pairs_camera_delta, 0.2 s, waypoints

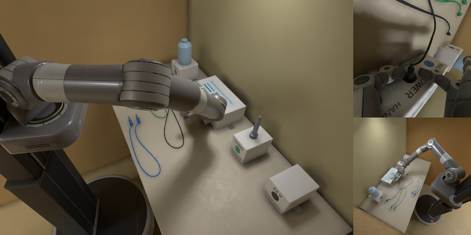R 109 -53 1101, -10 -7 99, -39 -92 -10, 25, tips 0 -26 157, 30 115 165, 0 23 160, -30 117 163. Base. Camera 816, -3 -69 -72

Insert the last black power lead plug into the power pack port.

position x=-13 y=+1 z=-17 rotation rx=+0.0 ry=+0.1 rz=+0.0 grip=-1 thumb thumb_x=+0 thumb_y=+0 thumb_z=+0 index index_x=+0 index_y=+9 index_z=-8 middle middle_x=+0 middle_y=+0 middle_z=+0 ring ring_x=+0 ring_y=+7 ring_z=-6 | base forward=+0 left=+0 turn_left=+0.0
